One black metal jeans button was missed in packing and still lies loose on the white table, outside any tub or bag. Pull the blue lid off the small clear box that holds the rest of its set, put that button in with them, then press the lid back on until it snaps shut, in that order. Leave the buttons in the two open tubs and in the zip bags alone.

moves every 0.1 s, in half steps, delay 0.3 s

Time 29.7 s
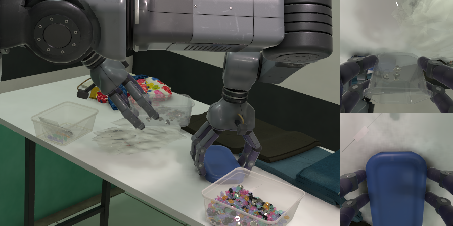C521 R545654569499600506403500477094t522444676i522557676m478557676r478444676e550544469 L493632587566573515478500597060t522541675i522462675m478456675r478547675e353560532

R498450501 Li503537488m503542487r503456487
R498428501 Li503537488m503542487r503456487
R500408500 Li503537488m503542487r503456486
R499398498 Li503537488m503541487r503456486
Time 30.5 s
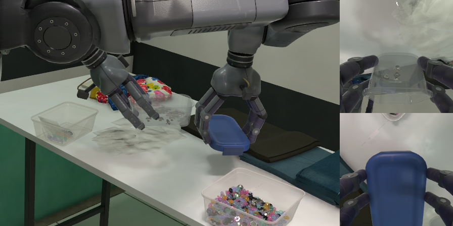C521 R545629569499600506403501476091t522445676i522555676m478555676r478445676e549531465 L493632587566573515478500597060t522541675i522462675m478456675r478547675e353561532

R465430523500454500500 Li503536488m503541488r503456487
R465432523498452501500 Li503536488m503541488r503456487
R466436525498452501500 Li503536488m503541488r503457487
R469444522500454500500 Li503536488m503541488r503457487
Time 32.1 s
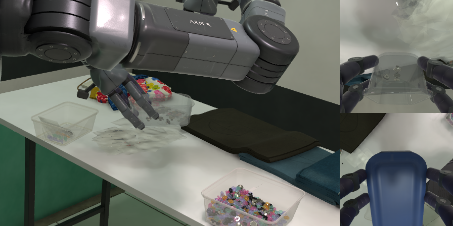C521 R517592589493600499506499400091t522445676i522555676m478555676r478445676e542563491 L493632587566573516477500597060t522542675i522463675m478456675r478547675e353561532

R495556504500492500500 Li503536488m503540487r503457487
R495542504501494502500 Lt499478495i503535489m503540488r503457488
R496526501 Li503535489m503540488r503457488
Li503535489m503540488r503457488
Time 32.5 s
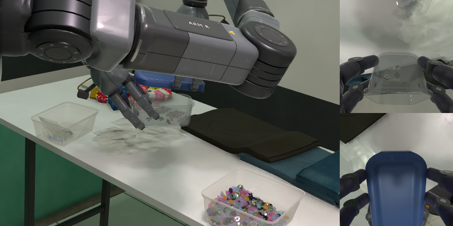C521 R514608591493600498520499402091t522445676i522555676m478555676r478445676e542565492 L493632587566573515478500597060t522542676i522463675m478456675r478547675e353561532

Li503535489m503540488r503457488
Li503535489m503540488r503457488
R500500500 Li503535489m503540488r503457488
R498504501500500503500 Li503535489m503540488r503458488
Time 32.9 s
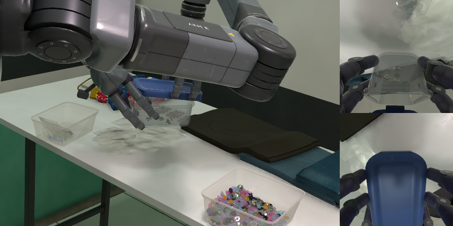C521 R514612591493600498522500403091t522445676i522555676m478555676r478445676e542566491 L493632587566573515478500597060t522542675i522463675m478456675r478547675e353561532

R496512501499500508500 Li503535489m503540488r503458488
R494518502498500510500 Li503535489m503540488r503457488
R496518501498500510500 Li503535489m503540488r503457487
R496514498498500507500 Li503535489m503540488r503457488
R492506496 Li503535489m503540488r503457488
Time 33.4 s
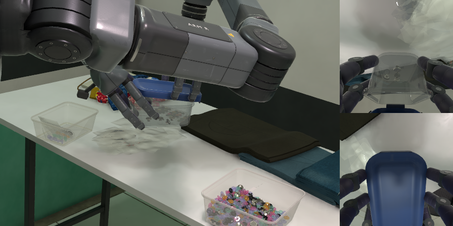C521 R513614592490599498522500402091t522445676i522555676m478555676r478445676e542567491 L493632587566573515478500597060t522542675i522463675m478456675r478547675e353561532

R487504497 Li503535489m503540488r503457488
R487502497 Li503535488m503540488r503457487
R490504498502500499500 Li503535489m503540488r503457487
R493506498504500492500 Li503535488m503540488r503457487
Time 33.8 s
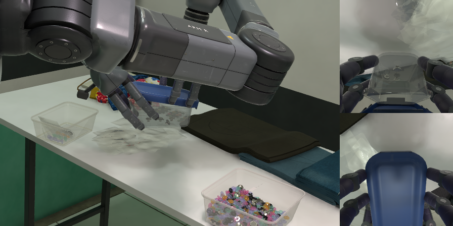C521 R512617592485599496522500402091t522445676i522555676m478555676r478445676e541568491 L493632587566573515478500597060t522542675i522462675m478456675r478547675e353561532

R492506496504498486500 Li503535488m503540488r503457487
R490506498504498486500 Li503535489m503540488r503457488
R492506499503500487500 Li503535489m503540488r503457488
R493506498501500489500 Li503535488m503540488r503457487
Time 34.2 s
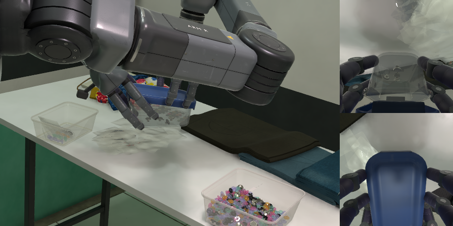C521 R511618591489599498522500402091t522445676i522555676m478555676r478445676e541568490 L493632587566573516477500597060t522542675i522462675m478456675r478547675e353560532

R496510498 Li503535488m503540488r503457487
R497516500500500497500 Li503535489m503540488r503457488
R499520498 Li503535489m503540488r503457487
R502520499 Li503536489m503540488r503457487
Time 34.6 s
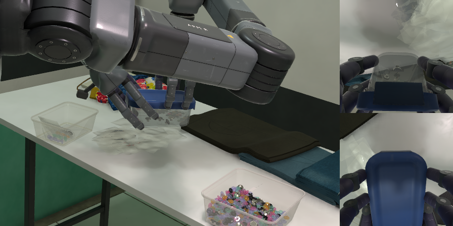C521 R510619591499600500522500403091t522445676i522555676m478555676r478445676e541568491 L493632587566573516477500597060t522542675i522462675m478456675r478547675e352560532

R502520499 Li503536489m503540488r503457487
R500522500 Li503536488m503541487r503457486
R500520500 Li503536488m503541487r503457486
Li503536488m503541487r503457486
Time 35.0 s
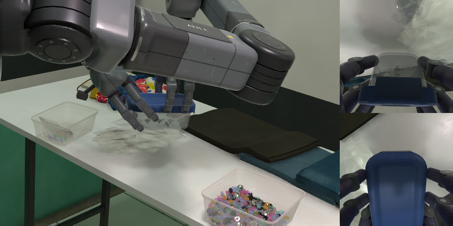C521 R510622591500600500522500403091t522445676i522555676m478555676r478445676e541568490 L493633587565574515477500597060t522542675i522462675m478456676r478547675e353561532

Li503536488m503541487r503456486
Lt499477494i503536488m503541487r503456486
Li503536488m503541487r503456486
R499516498500500500500 Li503536488m503541487r503456486
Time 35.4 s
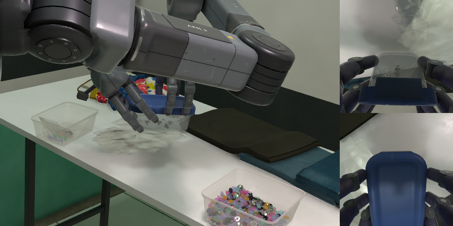C521 R510623591500600500522500403091t522445676i522555676m478555676r478446676e541568490 L493634587564575515477500597060t522542675i522462675m478456676r478547676e354561532

R499520498498500501500 Li503536488m503541487r503456487
R500522497498500501500 Li503536488m503541487r503456486
R499524498498500501500 Lt500476494i500538487r500456488
R499526498498500501500
R499528498498500501500
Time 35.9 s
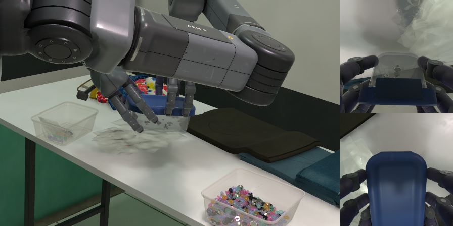C521 R510624591498600500522500403091t522445676i522555676m478555676r478446676e541568490 L493634587564576515477500597060t522542675i522462675m478456676r478548676e354560532

R499526498498500501500
R497524497
hold
hold
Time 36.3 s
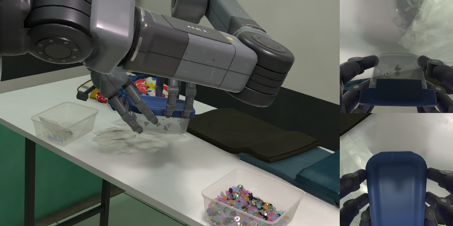C521 R511625592495600499523500403091t522445676i522555676m478555676r478446676e541569490 L492634586563576515477500597060t523541675i522463675m478457676r478548676e354560532

R497506497502500496500
R499494496501500494500 L507478499
R506494488501500494500 L512484490
R515500477 L520496481
R528510467500500497500 L533504471
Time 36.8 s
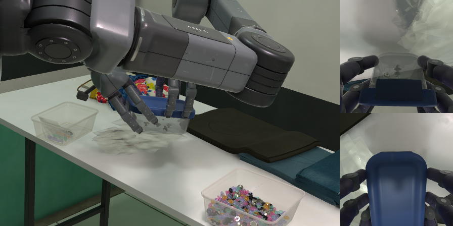C521 R511624591495600500523501403091t522445676i522555676m478555676r478446676e541569490 L493634586563576515477500597060t523541675i522463675m478457676r478548676e355560532

R535518461 L539510463
R543524455 L546514455
R548528448 L550518451e536510494
R548536448 L550528451
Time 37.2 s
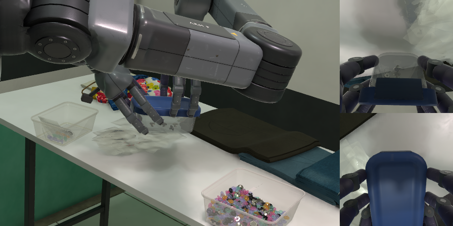C521 R515623587498600500522501403091t522445676i522555676m478555676r478445676e544565485 L497634583565574515477500597060t523541675i522463675m478457676r478548676e356561532

R543546455 L544536456
R528554467 L532544469
R515554480 L519544482
R508548488499500498500 L510536490
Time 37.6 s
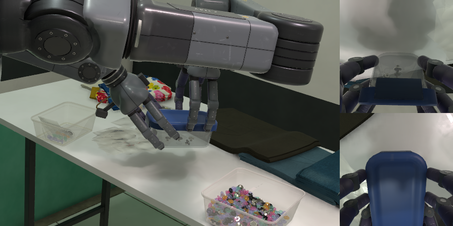C521 R525628577498600500522501403091t522445676i522555676m478555676r478445676e549553474 L507639573565574515477500597060t523541675i522463675m478457676r478548676e364564530

R504538492500500497500 L505528493
R501528492 L503520495
R501520494 L502512496t499482496i500528492m500531492r500466492
Lt500494499i500510498m500511498r500488499
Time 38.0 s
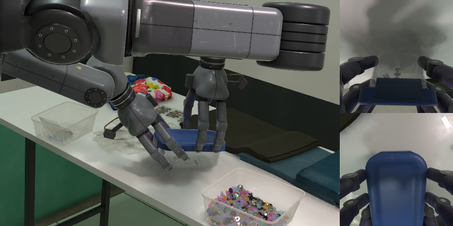C521 R530638573499600500522500403091t522445676i522555676m478555676r478446676e550549471 L512649568565574515477500597060t523541675i522463675m478457676r478548676e369570527

L500502500t500501500i500499500m500499500r500501500
Lt500502500i500498500m500498500r500502500
Lt500503500i500497500m500497500r500503500
R496506498 Lt500504500i500496500m500497500r500503500
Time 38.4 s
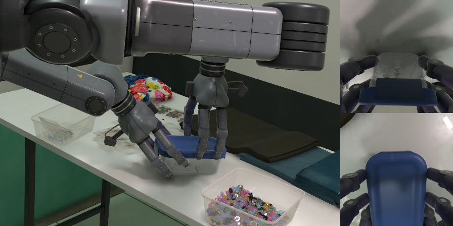C521 R531641572499600500522500403091t522445676i522555676m478555676r478446676e550549471 L513652567566574515477500597061t523542675i522463675m478456676r478549676e370572526

Lt500514501i500482501m500488500r500511500
Lt499523500i500471500m500479499r500521498
Lt499518500i500477500
Lt499507500i500485499m500492499r500506499
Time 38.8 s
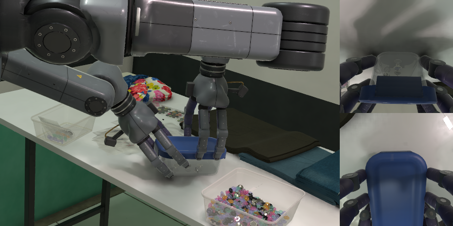C521 R531642572499600500522500403091t522445676i522555676m478555676r478445676e550549471 L513652567566573515478500597067t523545675i522459675m478453676r478553677e370572527

Lt500499500m500501500r500496500
Lr500493501
L497500500i500499500
R499510498 L486486496i500501500
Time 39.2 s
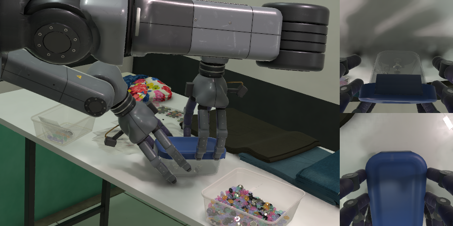C521 R531642572500600500522500403091t522445676i522555676m478555676r478445676e550549471 L513652567566573516478500597114t522566676i522433675m478434676r478571675e370572526

R499514498 L472470494i500502500
R499514498 L457452491i500505501r500499500e444468520
R499516498 L444438489
R499518498 L437432486
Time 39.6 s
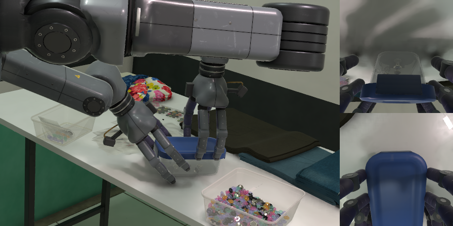C521 R531642572500600500522500403091t522445676i522555676m478555676r478446676e550549471 L512651567566573516477500597114t522564676i522431675m478436676r478565676e368572527

R499520498 L437434486i500502500
L450442489
L462458492
L482478497
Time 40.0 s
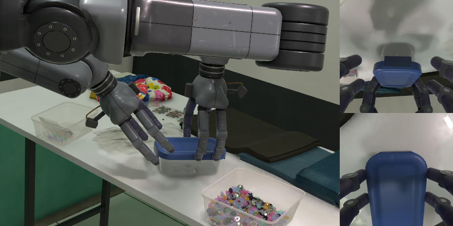C521 R531642572500600501522501403091t522445676i522555676m478555676r478446676e550550471 L500638564566573516477499597110t522564676i522435676m478436676r478564676e353565531

hold
hold
hold
L500502503
